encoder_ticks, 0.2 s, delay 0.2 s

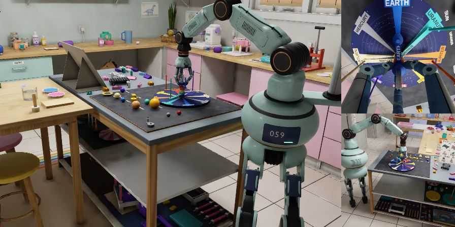R joints 126 60 70 8 56 -34, -400 -512 871, 0 1 -100, -11 -99 -1, 27, tips 0 -19 146, 19 12 146, -19 11 146. Torso joints 260. Base. Camera 1385 -169 1331, -92 -21 -34, -23 97 2
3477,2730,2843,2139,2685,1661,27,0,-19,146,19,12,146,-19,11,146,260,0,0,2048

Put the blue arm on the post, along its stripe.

3477,2730,2843,2139,2685,1661,26,0,-21,146,20,12,146,-20,11,146,260,0,0,2048
